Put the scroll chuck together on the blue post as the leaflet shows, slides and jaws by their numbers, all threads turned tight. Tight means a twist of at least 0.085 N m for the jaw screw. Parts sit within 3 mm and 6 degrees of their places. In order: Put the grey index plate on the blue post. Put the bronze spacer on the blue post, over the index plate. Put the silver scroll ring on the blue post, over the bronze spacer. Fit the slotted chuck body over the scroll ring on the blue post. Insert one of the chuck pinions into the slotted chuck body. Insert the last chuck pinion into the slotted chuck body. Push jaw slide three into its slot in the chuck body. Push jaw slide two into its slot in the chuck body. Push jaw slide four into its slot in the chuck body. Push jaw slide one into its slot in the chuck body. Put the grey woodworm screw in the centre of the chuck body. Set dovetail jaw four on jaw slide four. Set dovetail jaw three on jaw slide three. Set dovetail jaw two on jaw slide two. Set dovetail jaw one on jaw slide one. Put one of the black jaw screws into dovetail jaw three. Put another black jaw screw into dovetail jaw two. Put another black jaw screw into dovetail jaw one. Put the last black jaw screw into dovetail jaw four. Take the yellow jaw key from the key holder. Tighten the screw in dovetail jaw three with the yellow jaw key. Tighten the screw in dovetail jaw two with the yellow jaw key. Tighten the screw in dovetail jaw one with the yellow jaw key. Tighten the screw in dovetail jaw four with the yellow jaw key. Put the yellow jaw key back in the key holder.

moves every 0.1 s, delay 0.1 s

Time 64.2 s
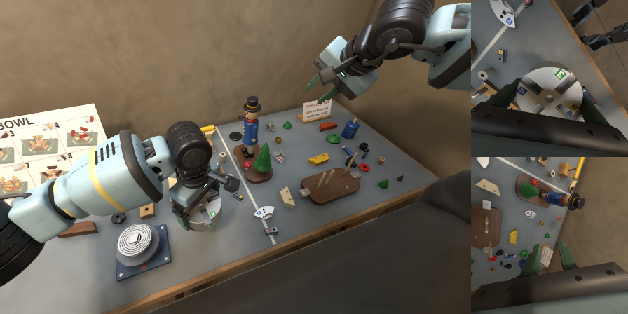C546 R551566368479581554428449548032e628529299 L483618317501600499441500419104e416572276 E480545

L495495494499519501500e493496499
L495494494500519501500e493494499
L495495494500519500500e493494498
L495495494499518500500e493495498
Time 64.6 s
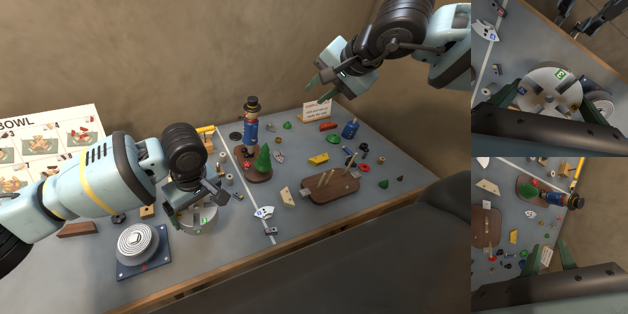C546 R551566368479581554428449548032e628529298 L481617314500600499420500440104e413570275 E480545

L495495494499518500500e493495499
L496495493500519500500e493495499
L495494493500519500500e493495498
L495494494500519501500e493494498
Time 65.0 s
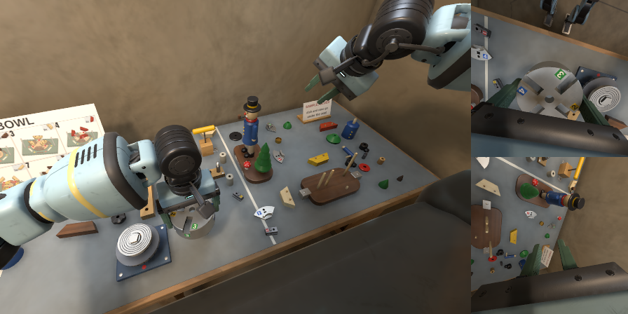C546 R551566368479581554428450548032e628529298 L479616312500600499406500465104e410569274 E480545

L495495494499519501500e494495498
L495495494499519500500e493495498
L495495494500518500500e492495498
L495495494500518500500e493495498
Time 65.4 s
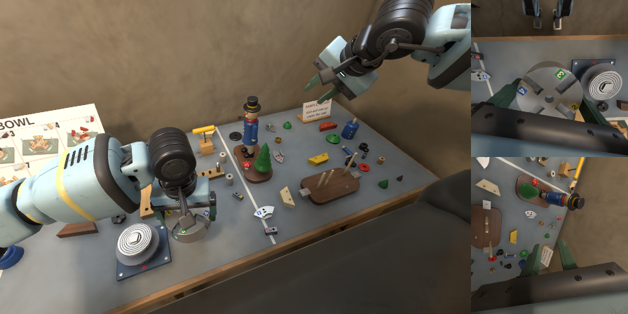C546 R551566368479581554428450548032e628529299 L476616309499600499400499494104e407567273 E480545

L496495494500519500500e493495498
L495494494500519500500e493494497
L495495493499519500500e493495497
L495494494500519500500e494494498
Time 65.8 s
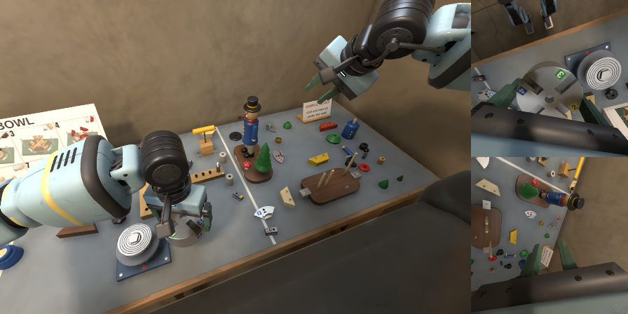C546 R551566368479581554428449548032e628529299 L474615307499600499403499523104e404566272 E480545

L495495494500519500500e494495498
L495495494500519500500e494495497
L495494494499518500500e494494497
L496495494499518500500e494495498
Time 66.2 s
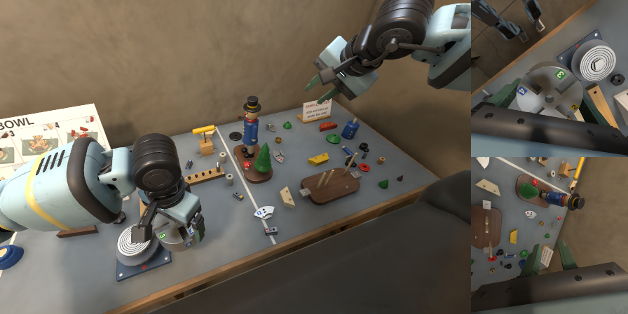C546 R551566368479581554428449548032e628529299 L472614305499600500413499550104e401564271 E480545

L495495494500519500500e494495498
L495494494500519500500e493495497
L496493494500519500500e494494497
L496495494500519500500e494495497
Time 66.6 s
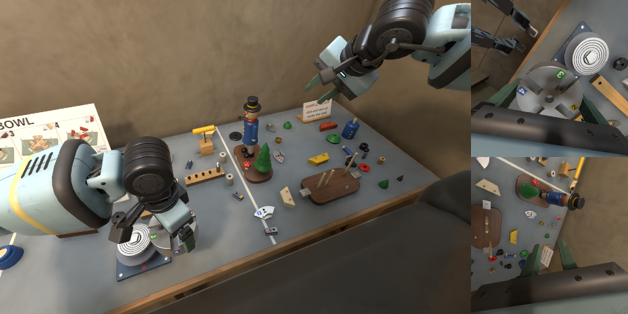C546 R551566368479581554428449548032e628529299 L470614302499600500431499573104e398563269 E480545

L495496494500519500500e494495496
L495495494500518500500e494495496
L495494493500518500500e494495497
L495495493499519500500e494495497
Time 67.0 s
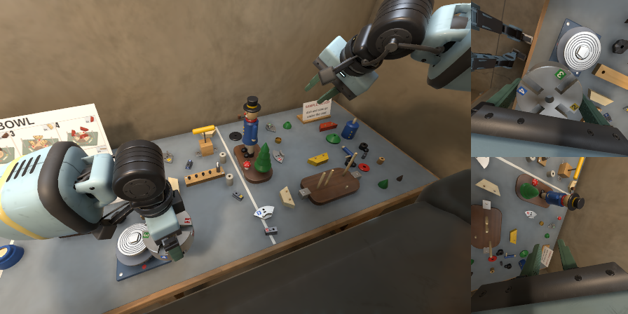C546 R551566368479581554428449548032e628529299 L467613300499600501455499589104e395562267 E480545

L495495494499519500500e494495497
L496494495500519500500e494494496
L496495494500519500500e494495496
L496494494500519500500e494495496
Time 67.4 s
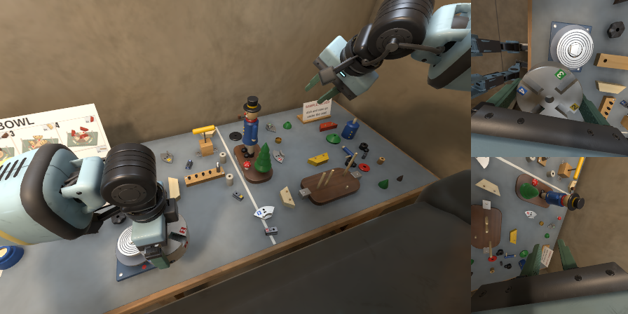C546 R551566368479581554428450548032e628529299 L465613297499600500483499598104e393560266 E480545

L495494494500519500500e493495496
L495494494500518500500e493495496
L495495494500518500500e494495496
L496495494500519500500e494495496
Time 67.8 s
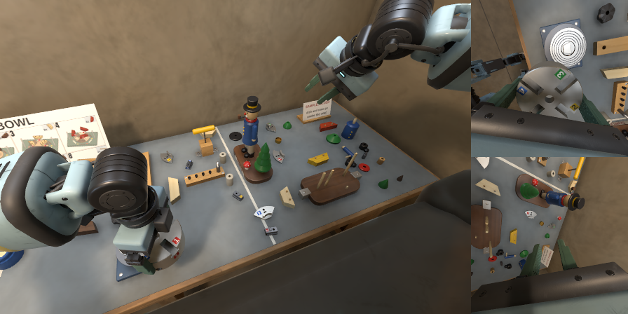C546 R551566368479582554428450548032e628529299 L463612294500600501511499599104e390559264 E480545

L495495494499519500500e494495495
L495494493499519500500e494495495
L496494494500519500500e494495495
L496495494500518500500e494496496
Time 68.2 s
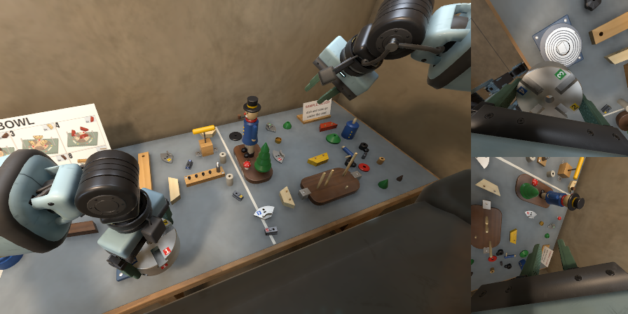C546 R551566368479581554428449548032e628529299 L461611292500600501540499592104e388558262 E480545

L496496495500516500500e494496496
L497498495499514500500e495497496
L498502497500509500500e497500497
L499507498500504500500
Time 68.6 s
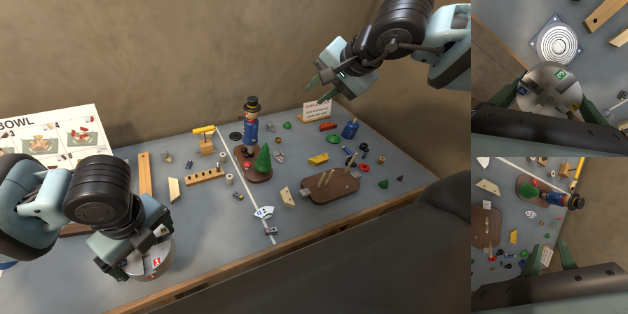C546 R551566368479581554428449548032e628529299 L459612290500600500560500580104e386557260 E480545

L500505499
L500498500
hold
hold
